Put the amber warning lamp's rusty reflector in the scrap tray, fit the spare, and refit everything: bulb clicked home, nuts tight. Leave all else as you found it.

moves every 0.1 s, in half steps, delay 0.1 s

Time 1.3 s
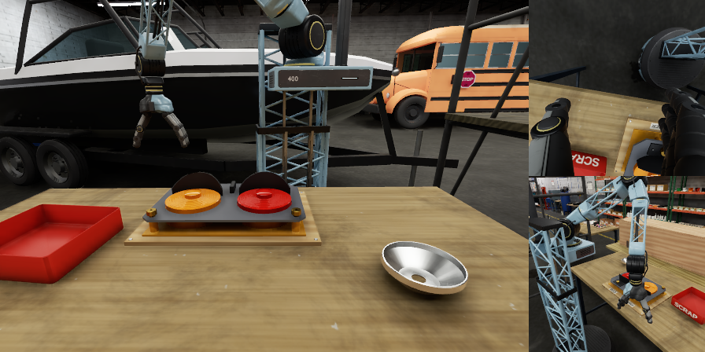C518 R399546507500600500600500510152t500408676i530590678m500590678r470590678e454389455

hold
Ri500503499r500503499
Ri500513494r500513494
Ri500520490r500520490
Ri500528482r500528482
Ri500522485r500522485
Ri500515489r500515489
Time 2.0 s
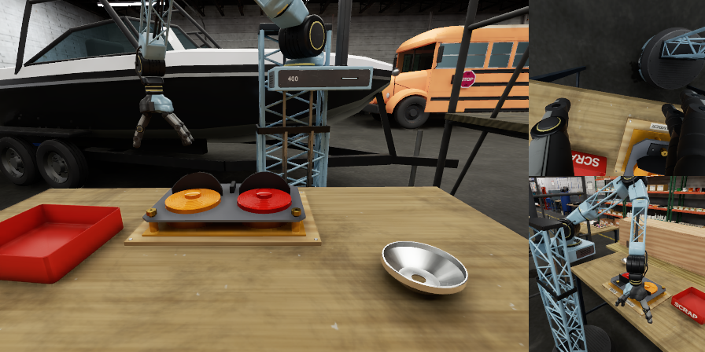C518 R399546507500600500600500510152t500407676i530613666m500590678r470613666e454389455

Ri500508494r500508494
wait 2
Rt500504500m500497500
R500500500500504500500t500507500m500493500
Rt500510500m500490500
Rt500511500m500489500
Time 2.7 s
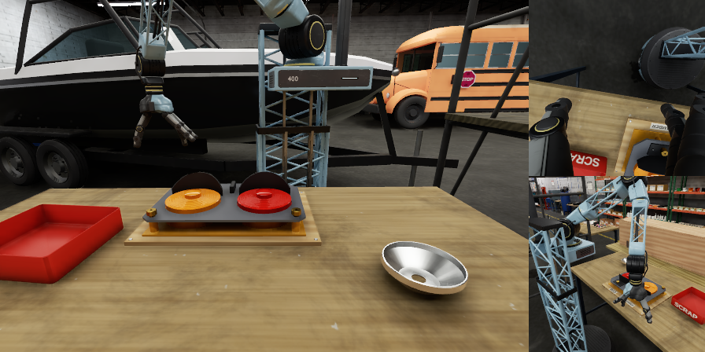C518 R399546507500600501600500509152t500411676i530624658m500587679r470624658e454389455

Rt500510499m500490499
Rt500508499m500489499
Rt500507499m500489499
Rt500506500m500489500
R501500497t500507500m500489500
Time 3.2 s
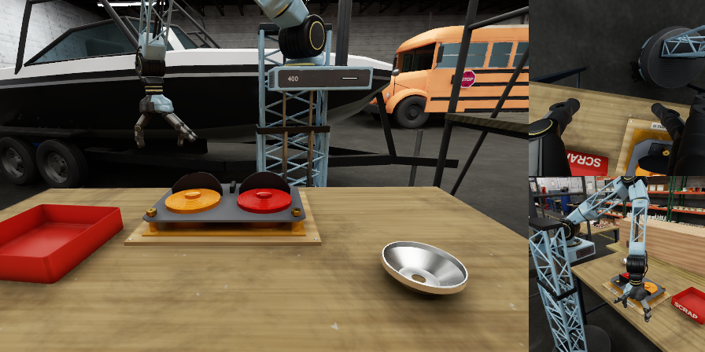C518 R399546507500600501600500508121t500425676i530624658m500569678r470624658e454389455

R498500492499500503500t500507500m500489500
R495502487499500505500t500508500m500489500
R492502484497502507500t500509500m500488500
R490502480495502508500t500509500m500488500
R489502474496502509500t500509500m500488500
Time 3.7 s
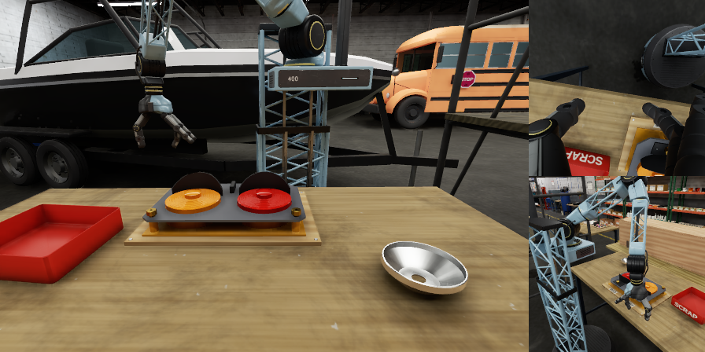C518 R398546505497600499600503507096t500434676i530624658m500553678r470624658e455388455

R489502469496502512500t500509500m500488500
R489500467496502512500t500509500m500488500
R488498468497504514500t500509500m500488500
R488498465497506514500t500509500m500488500
R492498463497506514500t500510500m500490500e511480510
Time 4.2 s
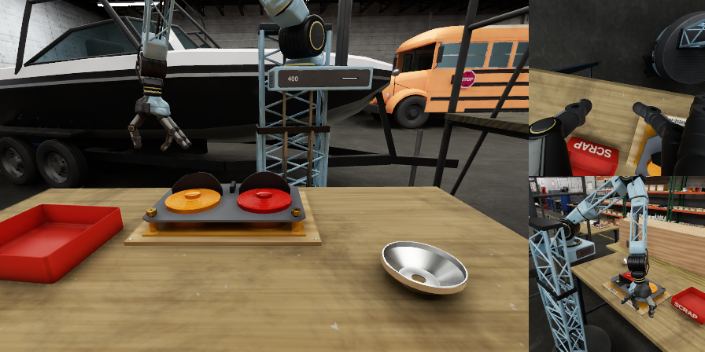C518 R394546497487599496599514505066t500446676i530624658m500536678r470624658e457385456

R492496463497506514500t500512500m500496500e510476513
R496494465498508513500t500512500m500497500e512476512
R500494465498508513500t500512500e513478511
R505492462500510512500t500512500e515476510
R510492462499510510500t500501500m500499500e517476509
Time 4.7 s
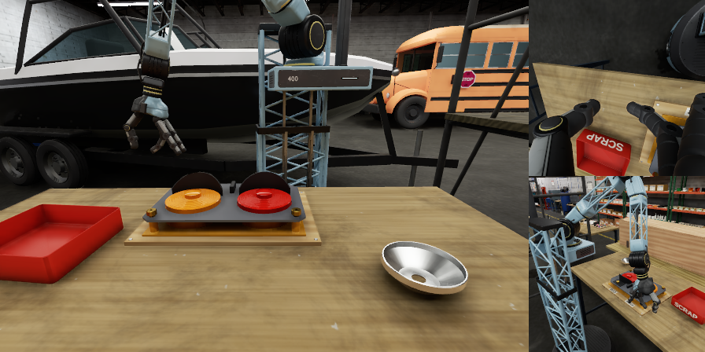C518 R392546487474597495597525498043t500461676i530624658m500527678r470624658e460379458

R515490458500508507500t500508498i500499501m500486496r500499501e517476509
R523492456500508504500t500502500i500501499m500500501r500501499e518476510
R527490451499508503500t500505500m500502501e521474511
R535490449498508501500t500501500m500505501e521474511
R542488449500508500500t500503500i500502498m500503500r500502498e522472513
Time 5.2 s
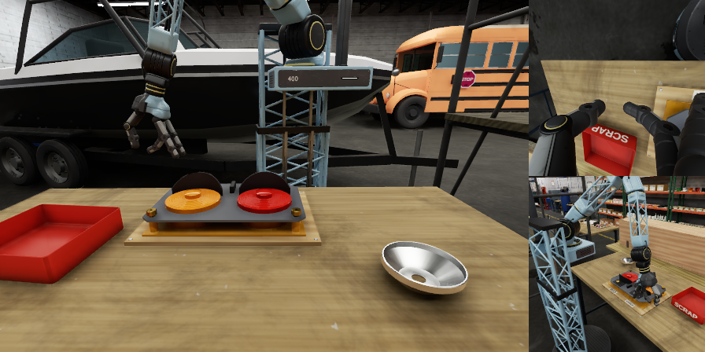C518 R397543476468595498594531490031t500468676i530623658m500523678r470623658e465373460

R547488451501508497500e520472514
R553490452500508496500e518474515
R556488453500506493500
R562488456501506490500i500503497r500503497
R566488458500504488500
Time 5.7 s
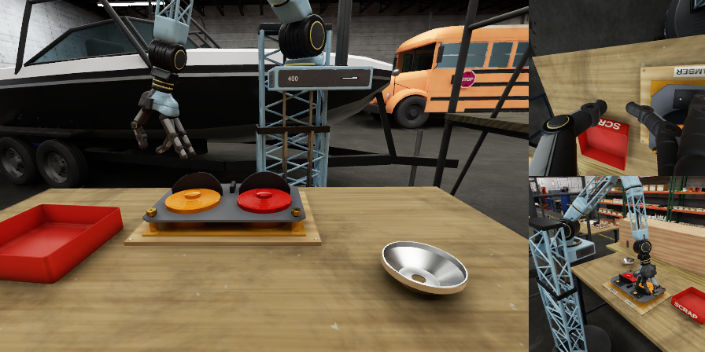C518 R410540463471596500594529483031t500471676i530623659m500526678r470623659e471366463

R567488460500504488500e517478517
R568486462500504488500e518478515
R572486461499504487500e516480516
R570486465499502487500e515480517
R568488469501500486500e513484518
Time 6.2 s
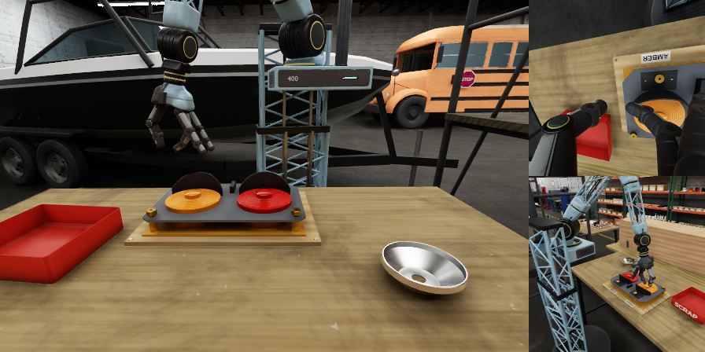C518 R428537452480598501596520479031t500471676i530622659m500526678r470622659e477360466

R564486471501500486500e510484517
R561486473498500485500e509486515
R556488476497500488500e508488514
R551490481498500489500e505490513
R544490483498500489500e504490511
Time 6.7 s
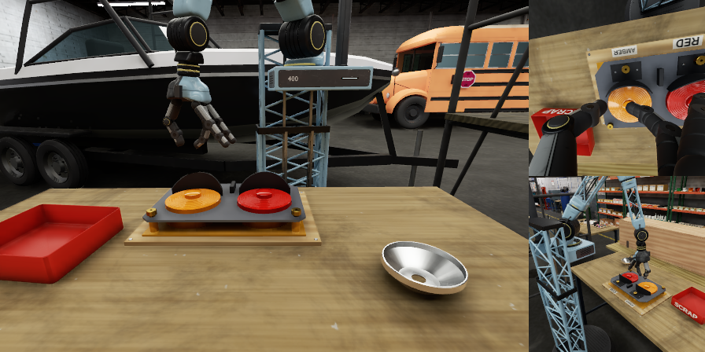C518 R445533444492600501597508479031t500471676i530622659m500526678r470622659e482355468

R536490486498500489500
R529492487499500491500
R523494491
R516496492500500496500
hold
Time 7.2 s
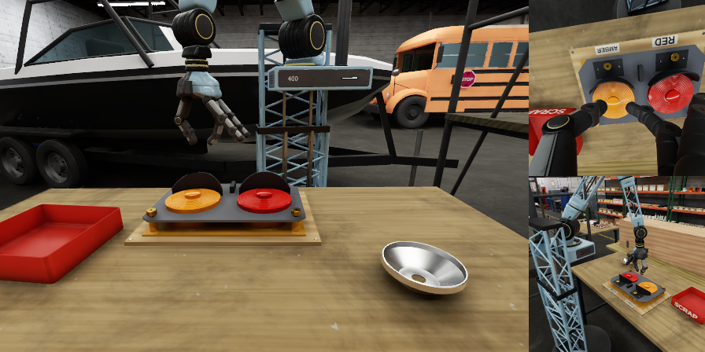C518 R455531440499600500598501479031t500471676i530622659m500526678r470622659e483353470

hold
hold
hold
hold
R502500499
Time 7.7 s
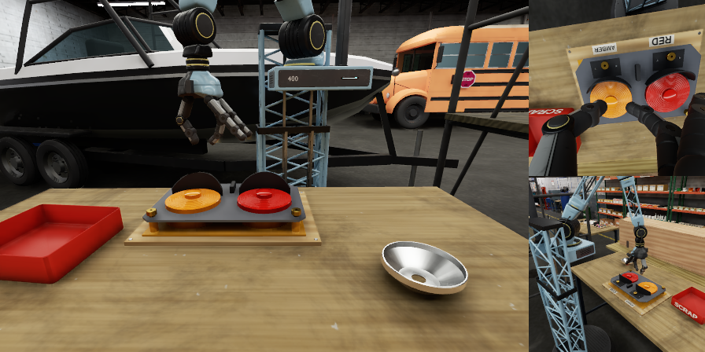C518 R456531440500600500598500479031t500471676i530622659m500526678r470622659e483353471

R501500495 B498500500
R502500492 B496500500
R501498490 B494500500
R502498487 B492500500
R503500482 B491500500
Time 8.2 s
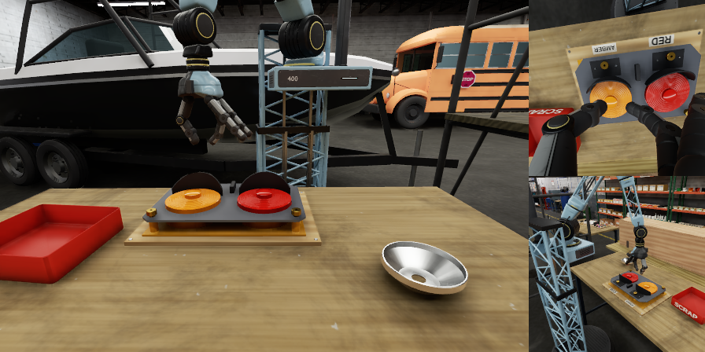C518 R456531440500600500598500479031t500471676i530622659m500526678r470622659e483354472

R504500479 B490500500
R503500477 B488500500
R502500476 B487500500
R502498473 B486500500
R503500470e514506480 B485500500
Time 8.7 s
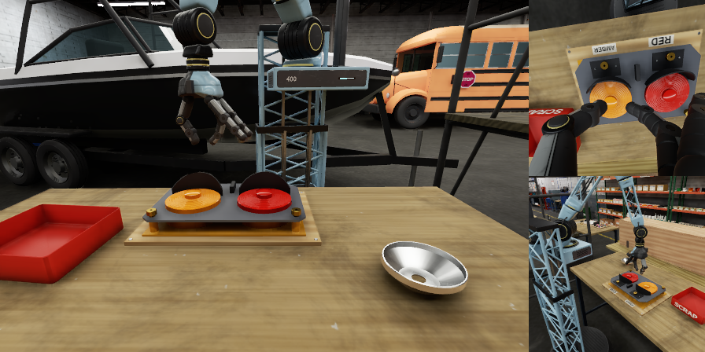C518 R456531440500600500598500479031t500471676i530622659m500526678r470622659e484355474

R505500469e514506480 B484500500
R505500469 B484500500
R504500467 B484500500
R503500466 B483500500
R503500466 B483500500
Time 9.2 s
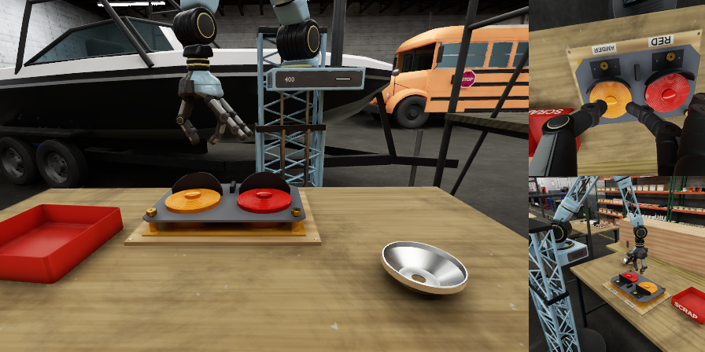C518 R456531440500600500598500479031t500471676i530622659m500526678r470622659e485356478

R505498469 B483500500
R504498467 B484500500
R505500469 B485500500
R504502472 B485500500
R502500473 B486500500
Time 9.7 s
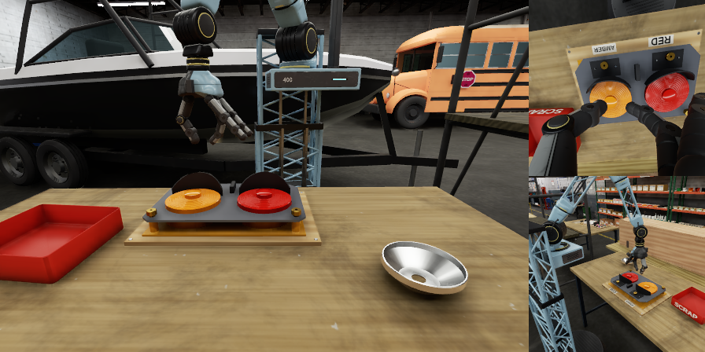C518 R456531440500600500598500479031t500471676i530622659m500526678r470622659e486358483

R502500476 B487500500
R502500476 B488500500
R504500479 B489500500
R502498485 B491500500
R502500487 B493500500
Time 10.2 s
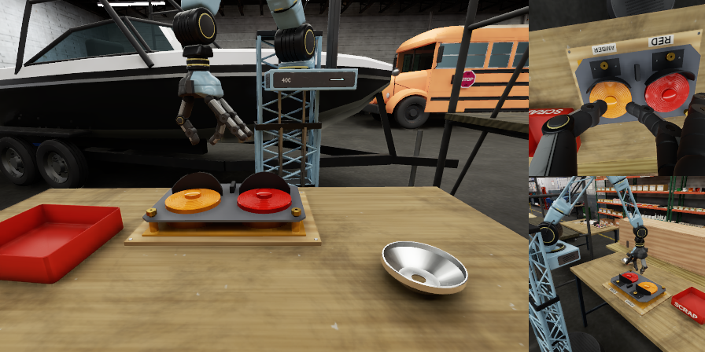C518 R456531440500600500598500479031t500471676i530622659m500526678r470622659e486360486

R502500487 B495500500
R501500490 B496500500
hold
hold
hold
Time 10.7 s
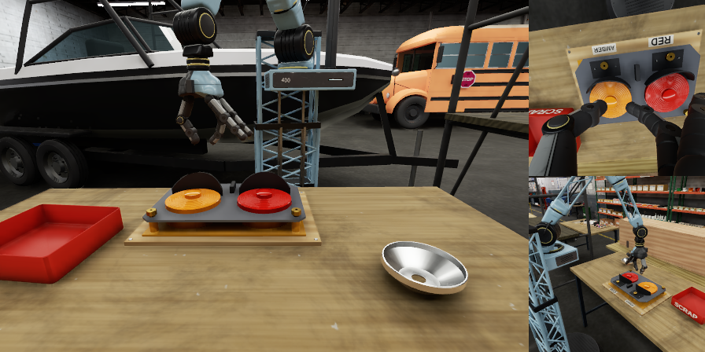C518 R456531440500600500598500479031t500471676i530622659m500526678r470622659e486361488

hold
hold
R500498500
Re504504507
hold
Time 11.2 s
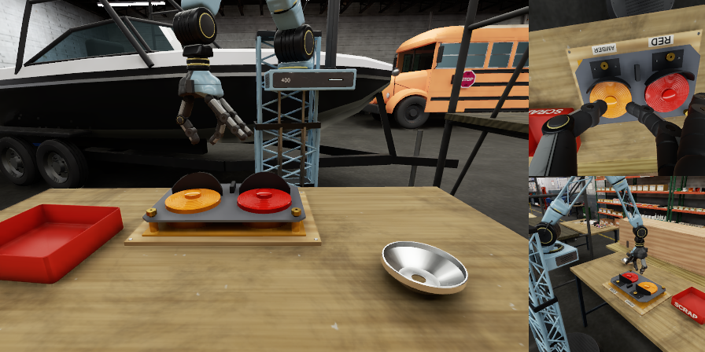C518 R456531440500600500598500479031t500471676i530622659m500526678r470622659e486360488

Re507508512
Re510508513
Re512510516
Re510510517
Re511514519
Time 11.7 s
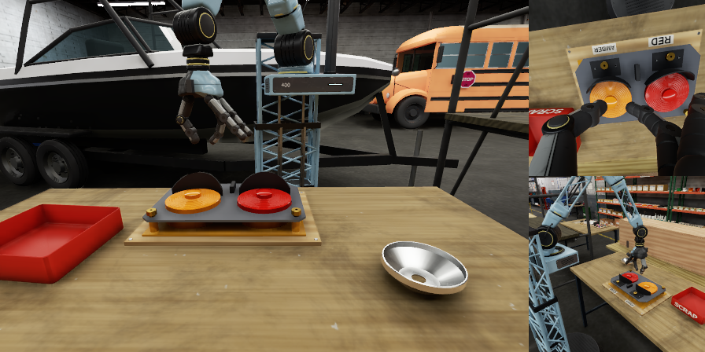C518 R456531440500600500598500479031t500471676i530622659m500526678r470622659e488363491

R500498500e514514520
Re515516521
R500498500e514518524
Re515520526
Re517522525
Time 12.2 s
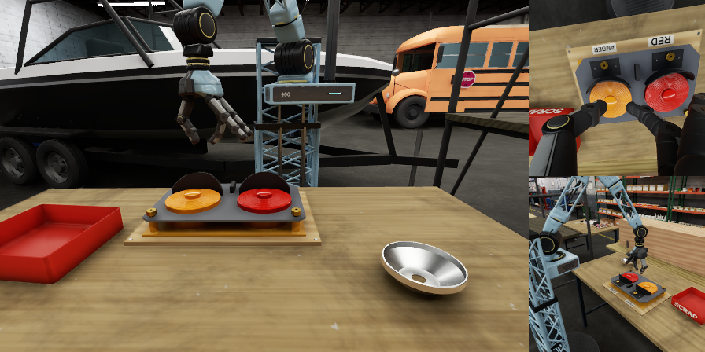C518 R456531440500600500598500479031t500471676i530622659m500526678r470622659e492367496

Re517522525
Re517524525
Re517524525
Re514526524
R500498500e514526524
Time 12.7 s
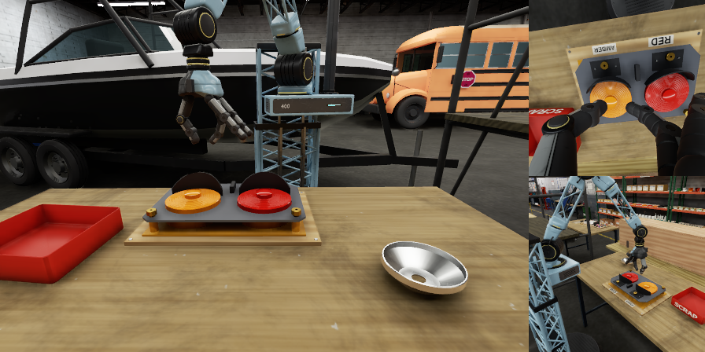C518 R456531440500600500598500479031t500471676i530622659m500526678r470622659e496373503

Re516526523
Re516526523
Re515528521
Re515528521
Re512530521
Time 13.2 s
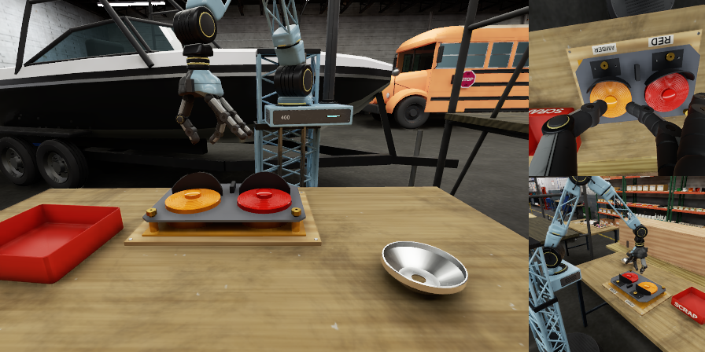C518 R456530440500600500598500479031t500471676i530622659m500526678r470622659e501380509

Re513530522
Re515532521
R500502500e514532520
Re514530520
Re509526515
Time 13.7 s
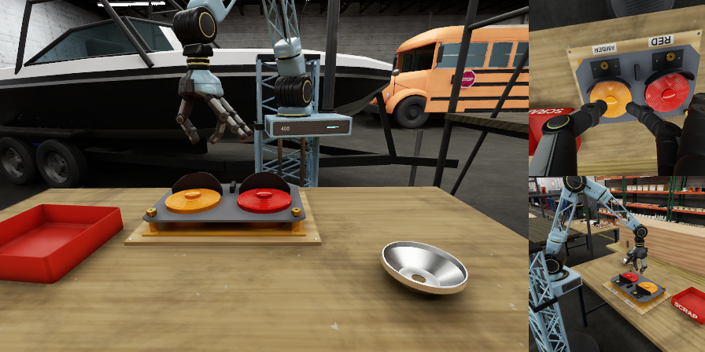C518 R456530440500600500598500479031t500471676i530622659m500526678r470622659e504388515

Re508522514
Re506518510
Re504514507
Re503512505
hold
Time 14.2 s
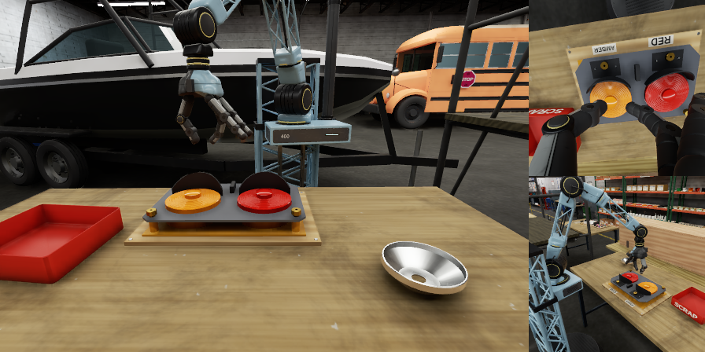C518 R456530440500600500598500479031t500471676i530622659m500526678r470622659e507393519

hold
hold
hold
R491512489500520500500
R481522476500540500500
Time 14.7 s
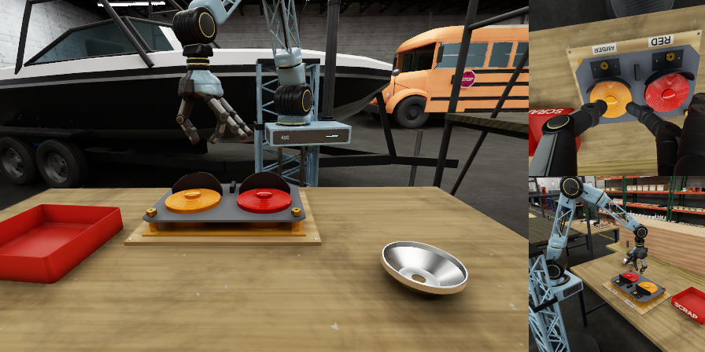C518 R456531440500600500597500477031t500471676i530622659m500526678r470622659e507394519

R472532461500558500500
R466536455500570500500
R462540453500578500500
R461542451500580500500
R461542451500578500500
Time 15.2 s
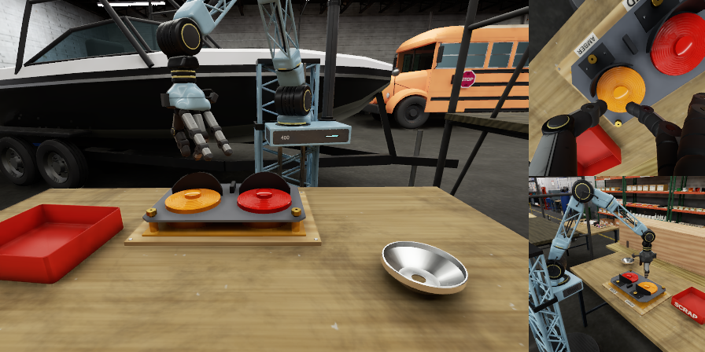C518 R447540429500600501567500425031t500471676i530622659m500526678r470622659e502401506

R462540453498578501500
R462540453498580501500
R461540451498580501500
R461542451498578501500
R461540451498578501500
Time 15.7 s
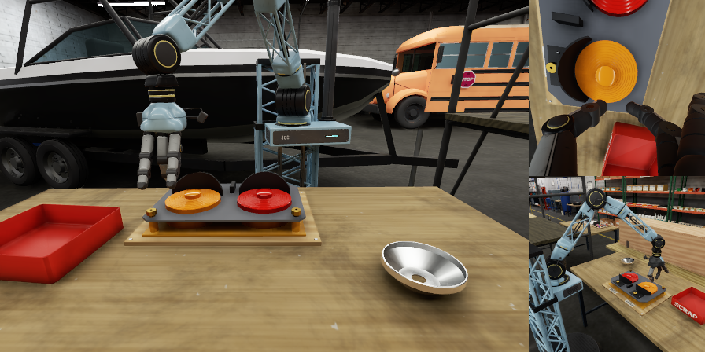C518 R437551416501600501499501400031t500471676i530622659m500526678r470622659e499412488

R464538452498576501500
R466536455500570500500
R472530465500556500500
R480522475498542501500
R490510487498522501500
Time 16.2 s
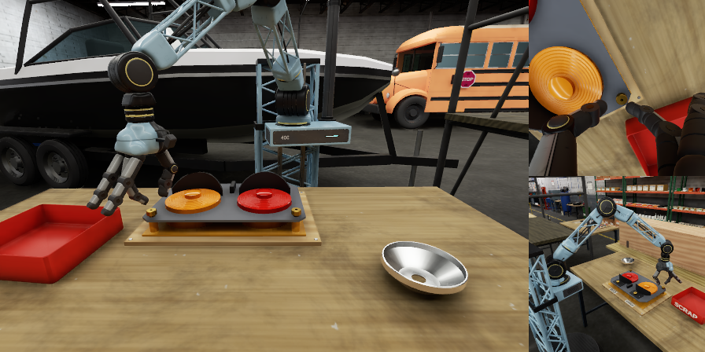C518 R428560405501600501441501419031t500471676i530622659m500526678r470622659e497426472

R498502497498506501500
hold
R501500502
hold
hold
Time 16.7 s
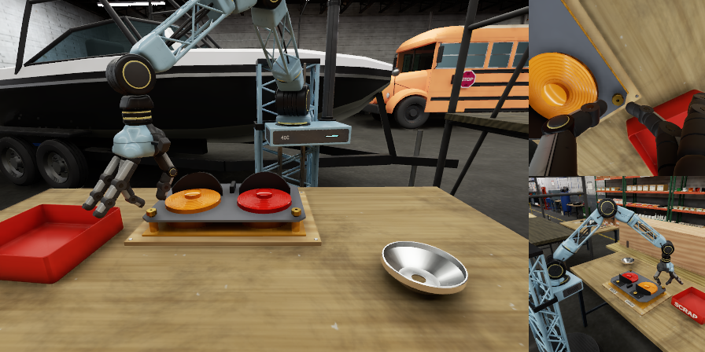C518 R427561404500600500436500423031t500471676i530622659m500526678r470622659e497428470

R497516499500514500500e507514489
R497534499500524500500
R499540498500518500500
R497530499
R498518501
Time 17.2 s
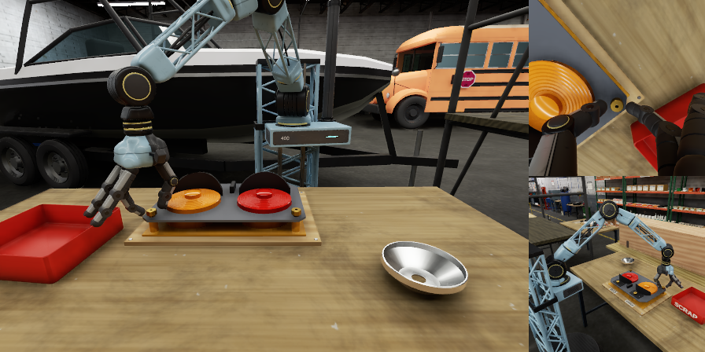C518 R427567403500600500427500431031t500471676i530622659m500526678r470622659e498431467

hold
hold
Rt500501500i500502498m500499500r500502498
R500498500500498500500t500504500m500496500
R500498500500496500500
R501498502500494500500t500504500m500496500
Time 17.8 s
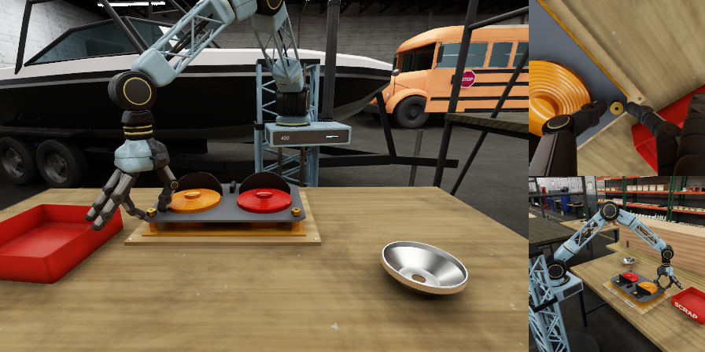C518 R427569403500600500428500431029t500472676i530622660m500525678r470622660e497433467

R501500502500494500500t500504500m500496500
R500500500500488500500t500504500m500500501
R500500500500456500500t500502499m500495498
R500500500500422500500t500508497i500499500m500486495r500499500
R498500501501404502500t500514494i500496503m500477490r500496503
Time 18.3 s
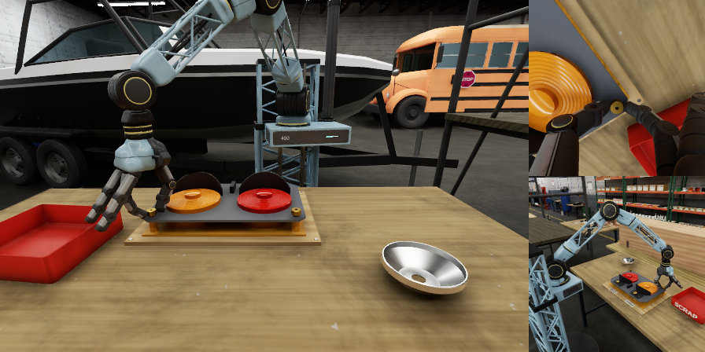C518 R427568403500600500440500420022t500476676i530621660m500522678r470621660e495432468

R500500500500400500500t500515494i500493506m500476490r500493506
R502498499500402500500t500515494i500494504m500476490r500494504
R500498500498402501500i500496503r500496503
R503498501498402501500i500496503r500496503
R501498502500402500500i500494504m500477491r500494504
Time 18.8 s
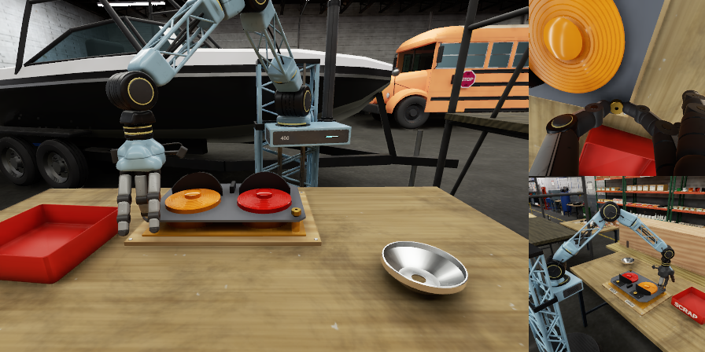C518 R427569403500600500527500404017t500478675i530611668m500519677r470611668e486430475

R500498500500426500500i500497502r500497502
R500498500500466500500
Ri500499500m500477490r500499501
hold
Ri500497501
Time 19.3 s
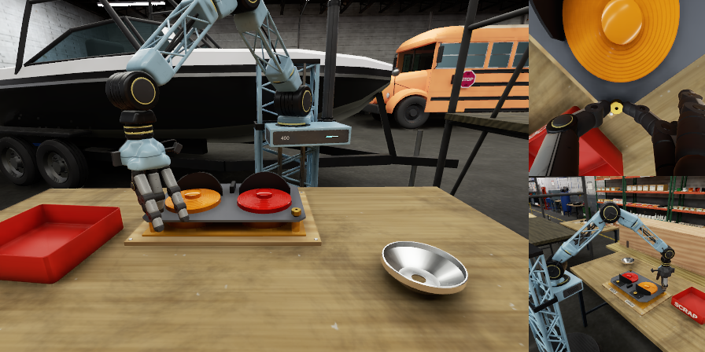C518 R427569403500600500571500430017t500478675i530607671m500519677r470607671e480429479

Ri500495503r500501499
Rt500511497i500496502m500484494r500501499
R501498502500502500500t500503499i500501500m500495498r500501500
R501498502500504500500t500499500i500503498m500501500
R500500500500504500500
R502498499500504500500t500499500
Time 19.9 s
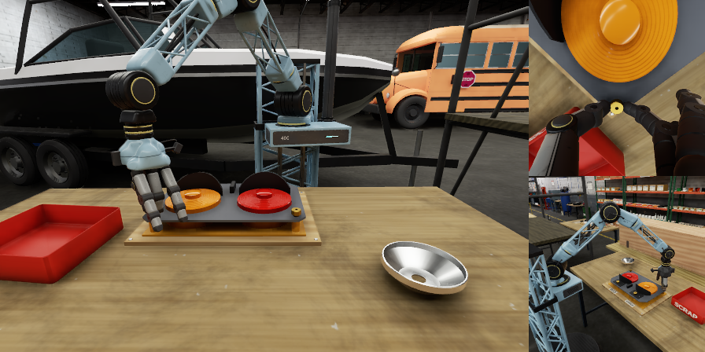C518 R427568403500600500569500428020t500477675i530605672m500520678r470607671e480429479

R502496499500498500500t500499500m500500499
R501494502500494500500t500498500m500502500
hold
Rt500499499m500501500
Ri500506497m500502500r500506496
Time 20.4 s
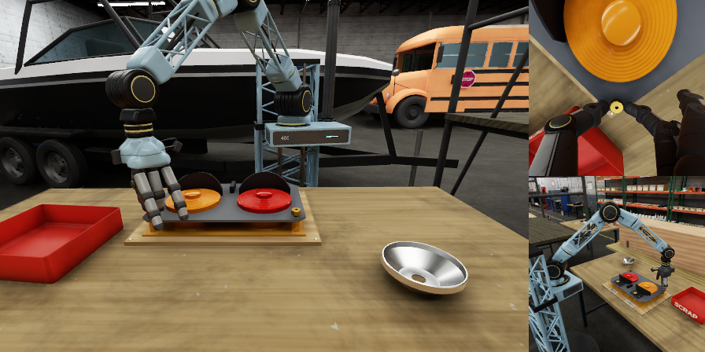C518 R427568403500600500571500429024t500475675i530605671m500522677r470606672e480429479

Rt500499500i500512492m500502500r500511492
R496498498t500499501i500514490r500509494
R483498487i500511491m500502500r500513490
R469500484t500499501i500510492
R462502502i500508493r500509492
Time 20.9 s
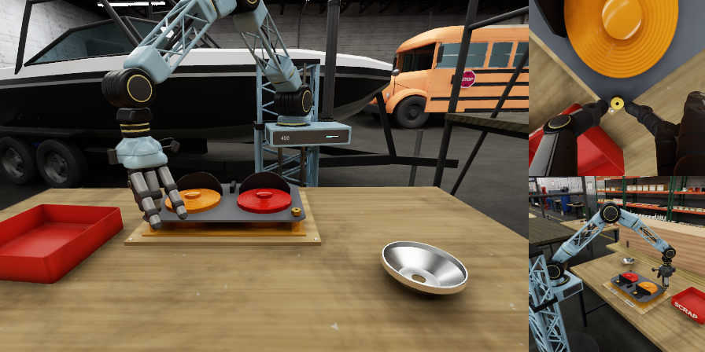C518 R424567402500600500571500429027t500474675i530619662m500524678r470618663e479430479

R468500521i500505496
R500496519
R529498506m500498500
R542500512i500501499m500496500e528482500
R533500527m500495500
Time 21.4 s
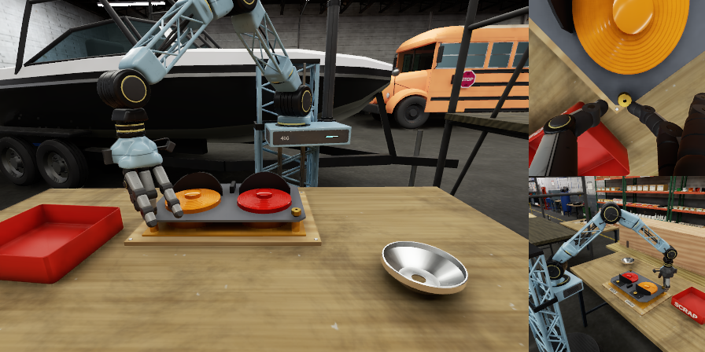C518 R423568404500600499570499429031t500473676i530623659m500528678r470624657e478430480

R515500540
R505500539m500493499
R518500515m500492498
R536500483m500491497
R546500456m500499499
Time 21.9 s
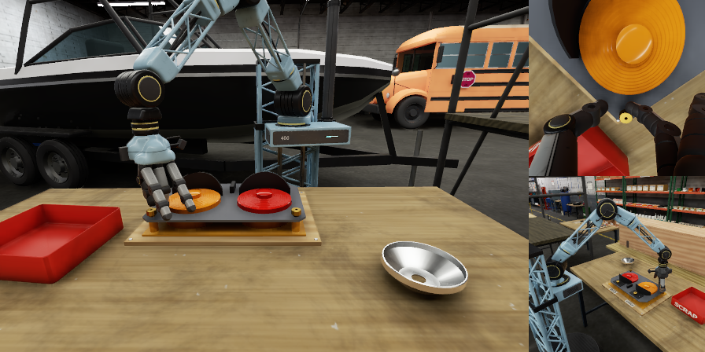C518 R429568410500600499571499429027t500473676i530623659m500523678r470624657e481425483

R536498451m500502500
R501500471m500503501
R470500492
R457500486
R463502469498498501500m500501500
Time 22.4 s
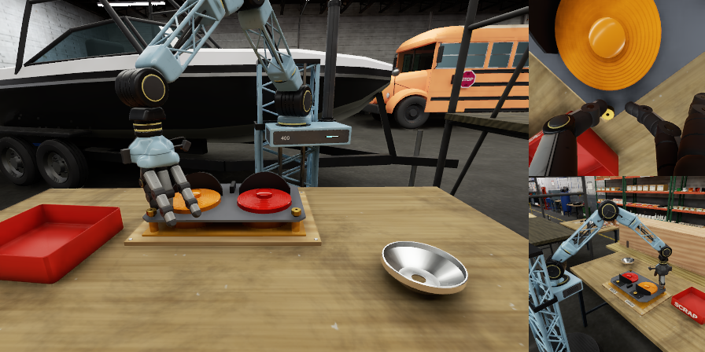C518 R431567403500600500570500429030t500471676i530623659m500524678r470624657e484427478

R486504457
R499502459t500505499
R485502486t500507498
R465504519t500507498
R455500546t500504499
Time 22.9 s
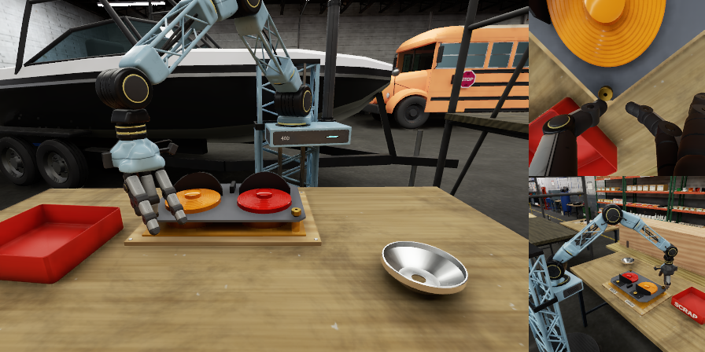C518 R425568397500600500571501429029t500473676i530623659m500525678r470624657e480433475

R466500548t500500501
R500498528
R531500509
R542500512t500499500
R534500529
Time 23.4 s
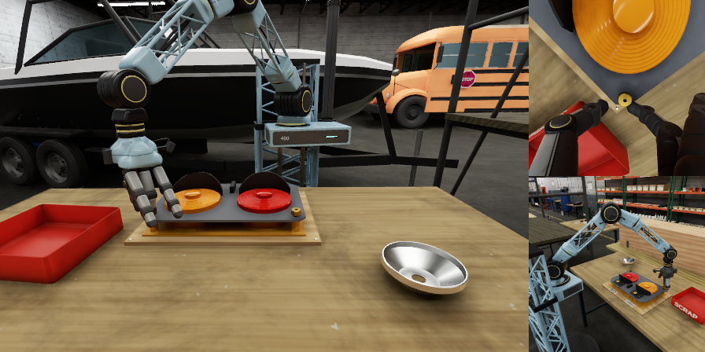C518 R423568403500600499571500429031t500473676i530623659m500528678r470624657e478430479

R512500539m500496500
R505500539m500494499
R520500514m500492499
R538500482m500492498
R545500454m500498499
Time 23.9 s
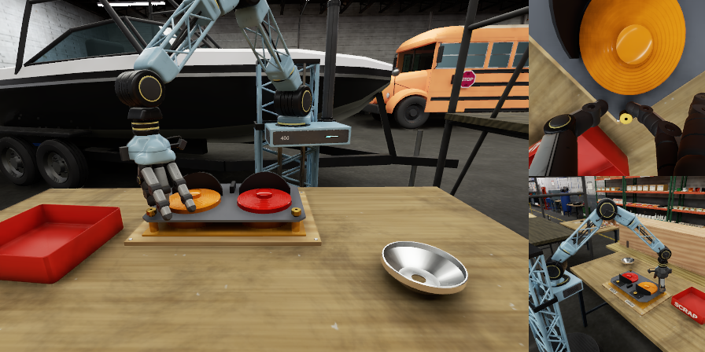C518 R429568410500600499571500429028t500473676i530623659m500524678r470624657e481425483

R534500452m500501500
R500500472
R472500491
R458500485m500501500
R465502469t500504499m500501500
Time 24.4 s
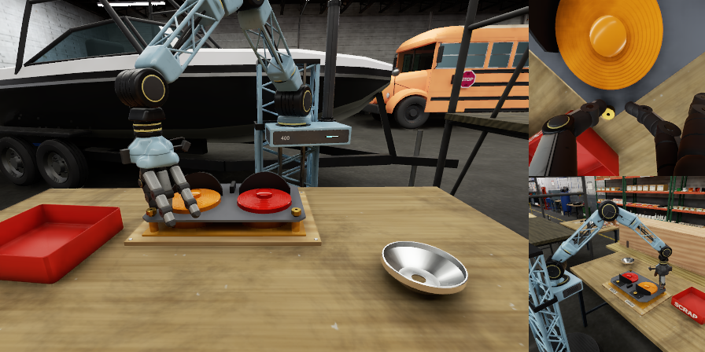C518 R430567403500600501570501429031t500469677i530623659m500524678r470624657e483427479

R489500458
R499500459t500506499
R485502483t500508498
R466502518t500509498
R455500546t500504499
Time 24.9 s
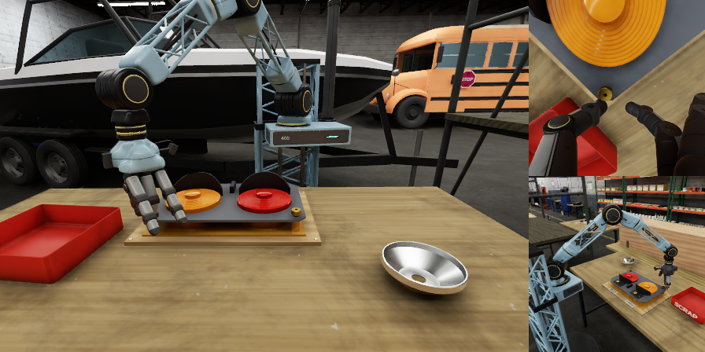C518 R425568396500600500571500429028t500473676i530623659m500525678r470624657e480433475

R465498551t500499500
R500500528
R528500509
R542500512
R534500529
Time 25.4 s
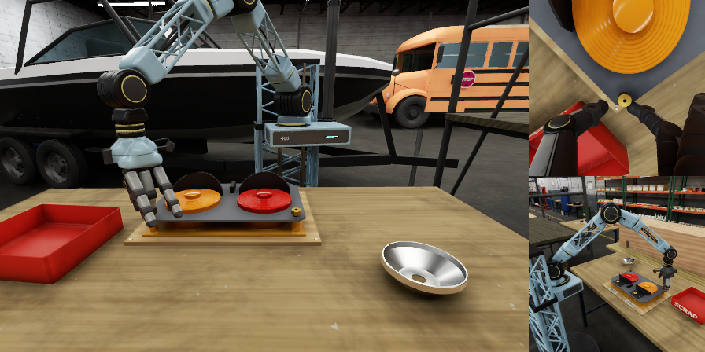C518 R423568403500600499571500429030t500474675i530623659m500528678r470624657e478430479

R513500541m500496499
R505500539
R516500511m500493499
R525500480m500493499e519504484
R509500460m500499500
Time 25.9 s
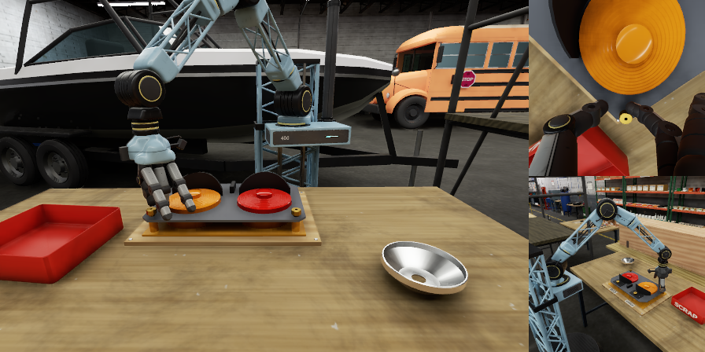C518 R428568410500600499571500429027t500473675i530623659m500524678r470624657e481425483

R485500460m500501500
R479500477m500502500
hold
hold
hold
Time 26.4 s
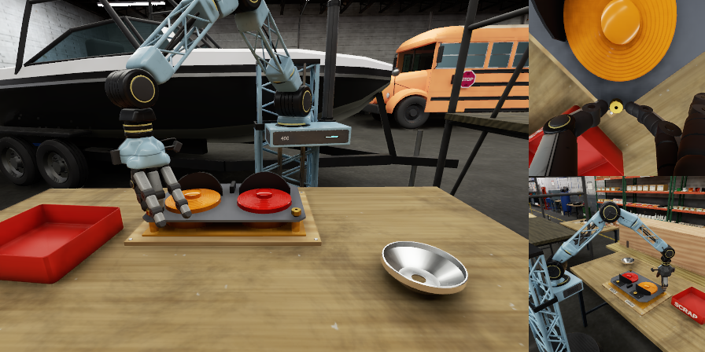C518 R427567403500600500571500429028t500473675i530623659m500524678r470624657e481429479

R498502501500540500500
R500500500500580500500
R502500499500596500500
R500500500500596500500
R498500501499598498500
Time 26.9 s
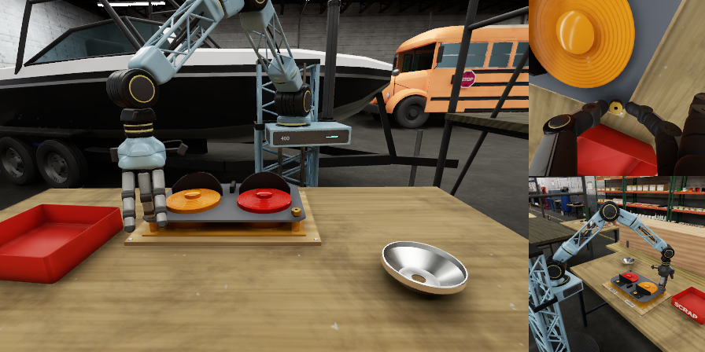C518 R427568403500600500523500403028t500473675i530623659m500525678r470624657e486429475

R501500502499598498500
R501500502500596500500
R500500500500596500500
R500500500500596500500
R500500500500596500500e538514470
